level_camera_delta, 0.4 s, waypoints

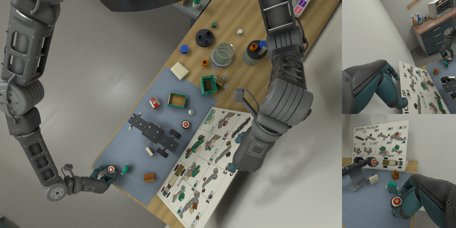R -245 1007 -65, 32 81 49, 83 0 -55, 19, tips 16 22 124, 15 70 126, 7 43 69, -10 41 61. L 173 633 4, 0 100 0, 32 0 95, 35, tips 15 -12 124, 15 -81 125, 7 -44 74, -10 -40 66. Base. Camera 1040, 1 99 17, 100 -1 0

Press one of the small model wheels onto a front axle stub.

R503410506499499501485t500510498i501490497m500500495r500501496 L500500500500500500501t500500500i500500500m500500499r500500500 B500500500
